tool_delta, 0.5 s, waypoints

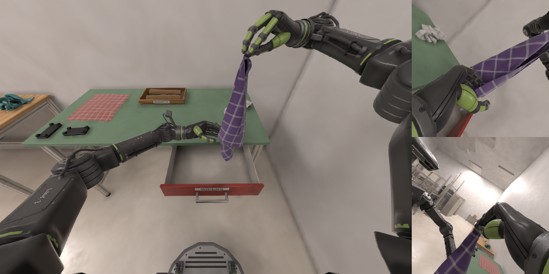R 117 97 407, -77 57 -28, -53 -82 -20, 0, tips 13 45 124, 21 50 126, 3 53 126, -13 47 121, -27 49 109. L 46 391 400, 82 0 -57, -57 0 -82, 50, tips 15 -14 125, 21 -79 126, 4 -79 125, -12 -80 121, -27 -82 109. Base. Head 0 45. Camera 1419, 0 71 70, 100 0 0

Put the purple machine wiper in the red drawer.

R500500500t506528486i499483493m502489494r500500500l500500500 L500513515500500500499t500499500i500501500m500500500r500500500l500500500 B500500500
